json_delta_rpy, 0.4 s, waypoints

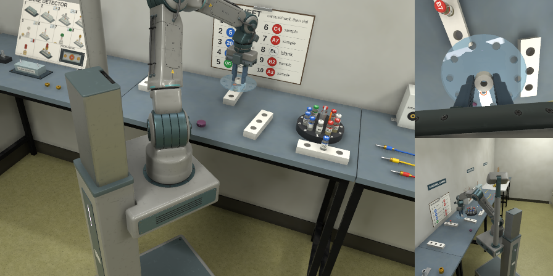R 491 206 1003, -1 1 -100, 40 -92 -1, 29. Base. Camera -390 -806 1651, 49 66 -57, 82 -56 5

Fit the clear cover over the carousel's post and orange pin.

{"arm": {"position": {"x": 61.2, "y": -85.6, "z": 0.6}, "rotation": {"roll": -0.4, "pitch": -0.3, "yaw": 32.7}, "grip": 0.17}}
